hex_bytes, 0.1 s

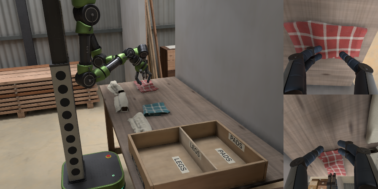R -7 563 1770, 13 98 14, -99 14 -3, 36, tips 0 -27 145, 12 26 147, -12 26 147. L -8 600 2026, 6 100 2, -23 0 97, 45, tips 0 31 145, 12 -30 147, -12 -30 147. Base. Camera 685, -2 35 94, 100 4 0

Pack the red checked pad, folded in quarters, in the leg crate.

800800800800800800B618008008008008008008008008007FE7DC81B8028207E4898800800800800800800800800800800800800
